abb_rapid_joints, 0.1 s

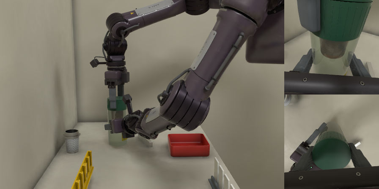R joints 94 -4 -125 43 -67 28 129, 619 -45 154, 0 0 -100, 23 -97 0, 69. L joints 26 17 -62 70 12 -4 -144, 623 -48 68, 80 -54 -27, -56 -83 0, 68. Torso joints 809. Base. Camera -85 1004 414, 49 -85 -18, -87 -49 -1
T_ROB_R: MoveAbsJ [94.3,-4.1,-125.3,43.2,-66.9,28.3,128.8], vmax, fine, tool0;
T_ROB_R: g_MoveTo 68.9;
T_ROB_L: MoveAbsJ [26.2,16.8,-62.4,69.5,12.2,-4.4,-144.2], vmax, fine, tool0;
T_ROB_L: g_MoveTo 68.4;
Set_torso [808.9];
Set_base [0.0,0.0,0.0];

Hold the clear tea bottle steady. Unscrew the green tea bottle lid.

T_ROB_R: MoveAbsJ [95.5,-4.7,-128.0,44.3,-65.0,30.6,104.1], vmax, fine, tool0;
T_ROB_R: g_MoveTo 59.1;
T_ROB_L: MoveAbsJ [26.2,16.9,-62.3,70.1,11.9,-4.8,-144.0], vmax, fine, tool0;
T_ROB_L: g_MoveTo 58.5;
Set_torso [807.1];
Set_base [0.1,0.0,0.0];
